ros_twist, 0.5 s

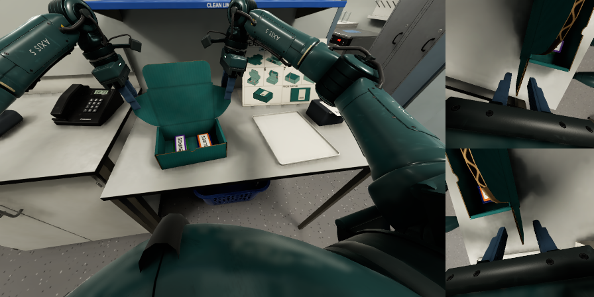R 585 -177 178, 0 20 -98, 100 -5 -1, 48. L 598 115 178, -1 -21 -98, -100 2 1, 30. Base. Head -17 46. Camera 107 -23 415, 66 -20 -72, -29 -96 0

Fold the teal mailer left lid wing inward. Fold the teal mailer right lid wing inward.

right_twist: {linear: {x: 0.001, y: -0.001, z: -0.001}, angular: {x: 0.00, y: 0.00, z: 0.00}}
right_gripper: {position: 0.002}
left_twist: {linear: {x: 0.000, y: 0.000, z: -0.001}, angular: {x: 0.00, y: 0.00, z: 0.00}}
left_gripper: {position: 0.000}
cmd_vel: {linear: {x: 0.000, y: 0.000}, angular: {z: 0.000}}
head: {pan: 0.00, tilt: 0.00}
